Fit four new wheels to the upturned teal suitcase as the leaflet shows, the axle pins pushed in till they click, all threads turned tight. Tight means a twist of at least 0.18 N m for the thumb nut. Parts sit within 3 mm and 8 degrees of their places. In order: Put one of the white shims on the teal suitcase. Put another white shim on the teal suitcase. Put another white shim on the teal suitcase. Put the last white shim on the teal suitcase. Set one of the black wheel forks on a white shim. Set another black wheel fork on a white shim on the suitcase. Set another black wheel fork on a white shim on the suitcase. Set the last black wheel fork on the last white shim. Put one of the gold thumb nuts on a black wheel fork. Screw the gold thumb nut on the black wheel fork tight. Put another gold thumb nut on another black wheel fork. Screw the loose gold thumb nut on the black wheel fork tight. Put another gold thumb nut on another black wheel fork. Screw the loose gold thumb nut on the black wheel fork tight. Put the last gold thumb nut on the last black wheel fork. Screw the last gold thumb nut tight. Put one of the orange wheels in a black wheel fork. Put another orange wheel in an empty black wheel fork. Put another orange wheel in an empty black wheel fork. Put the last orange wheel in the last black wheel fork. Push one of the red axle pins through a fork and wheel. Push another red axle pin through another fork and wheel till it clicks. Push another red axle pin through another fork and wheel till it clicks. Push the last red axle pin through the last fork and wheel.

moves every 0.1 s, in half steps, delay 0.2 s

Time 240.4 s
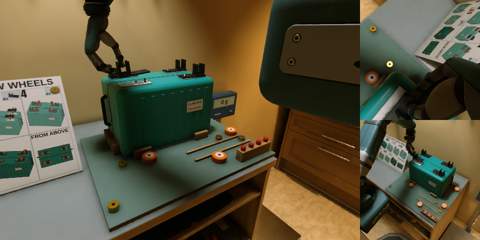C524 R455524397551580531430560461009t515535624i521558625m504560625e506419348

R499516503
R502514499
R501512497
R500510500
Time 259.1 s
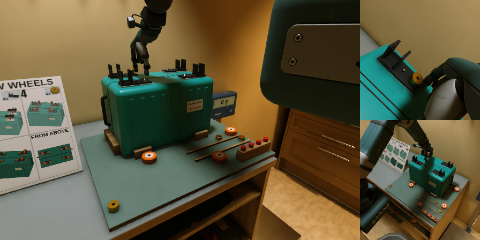C524 R465530428502600497440503580044t515507624i514588625m506544574e521414358

R501500478500498500500
R494500470500496500500
R482500470500494500500
R470500481500492500500i502499501
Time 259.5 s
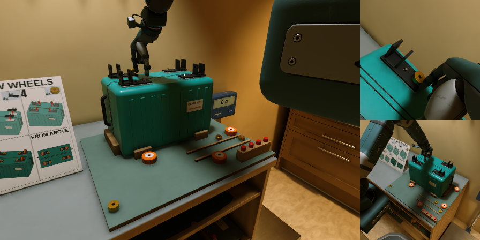C524 R466531425502600497440503580043t515507624i514585625m506544574e522413357

R463500496i502502501
R464500512500496500500i502504500
R472500524i501507500
R486500532500500500500i500509500
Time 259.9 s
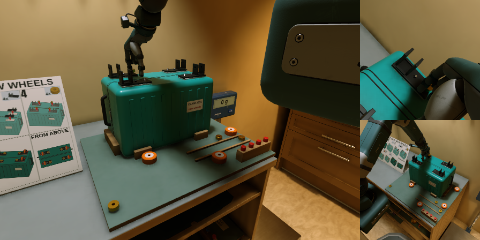C524 R460530423502600497437503577040t515507624i516580626m506544574e519414356

R501500535500504500500i499509500
R516500528500506500500i498507499
R528500520501506502500
R533498504i499500499
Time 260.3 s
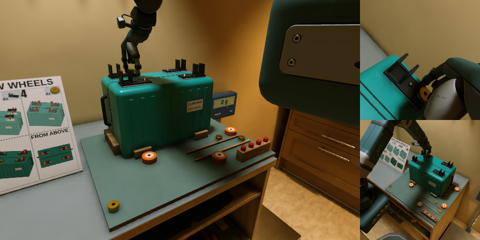C524 R459531429502600497438504578045t515507624i516590626m506544574e519417359

R532498489500504500500i499498500
R522500478i500496500
R511500471500498500500i500494501
R498500469500496500500i501493501
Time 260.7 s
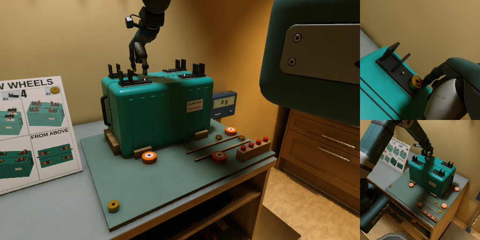C524 R465531428502600497441503580046t515507624i514592625m506544574e521415358

R483500470500494500500i502493501
R470502479500492500500i503495501
R462502494
R463502510499496498500i502503500
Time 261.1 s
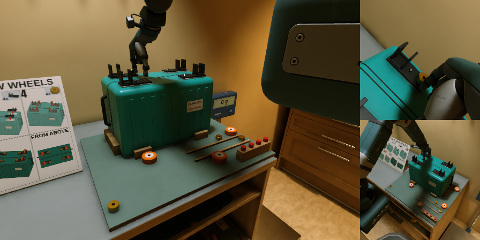C524 R463530422502600498438503579041t515507624i514582626m506544574e521413356

R470502523i502506500
R483500531500500500500i501509499
R500500536500504500500i499510499
R517500530500506500500i499509499
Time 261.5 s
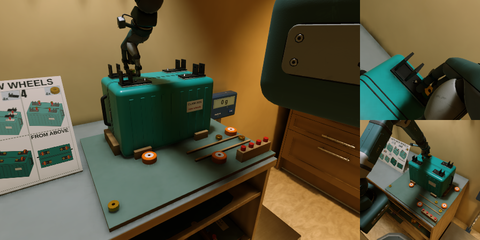C524 R458531425502600497437504577041t515507624i518582626m506544574e518416358

R530500519501506502500
R533500504i498501500
R530498490500504500500
R522500478i498497501
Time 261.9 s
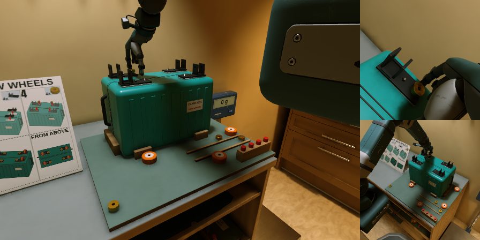C524 R462531429502600498440503580046t515507624i516592625m506544574e520416359

R513500470500498500500i499495501
R498500469500494500500i501494501
R482500470499494498500i502493501
R468500479499494498500i503494501
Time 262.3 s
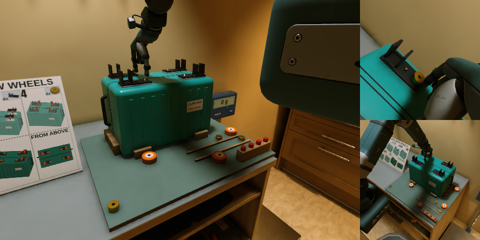C524 R466531425502600498440503580045t515507624i512590625m506544574e522413357

R459502493500494500500i503498500
R461502509i503503500
R470502523i502506500
R485502530i501509500
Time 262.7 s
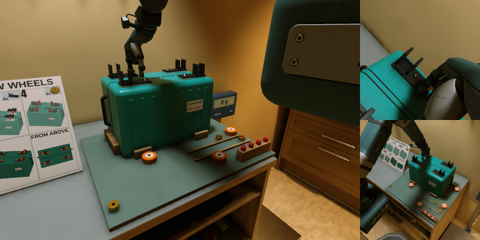C524 R460531423502600497437503578039t515507624i516579626m506544574e519415357

R501500535500502500500i499510499
R515500531500504500500i499509499
R529500522500506500500i499506499
R536500507500506500500i498501500
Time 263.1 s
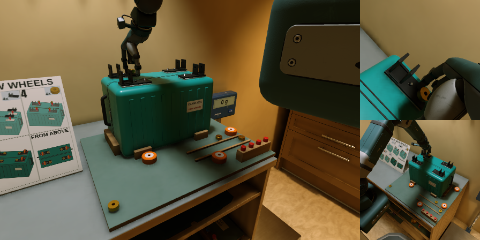C524 R458531428502600497438503578045t515507624i517590625m506544574e519417359

R532498489i498499500
R520500485500502500500i498497500
R509500490
Ri500495501
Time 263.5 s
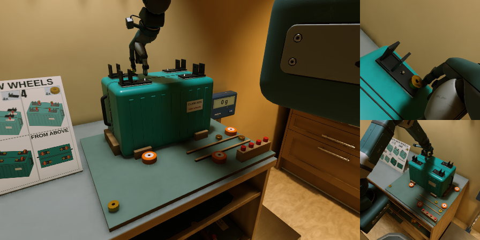C524 R465531428502600497440503580046t515507624i514592625m506544574e521415359

Ri500496501
Ri500496501
hold
hold
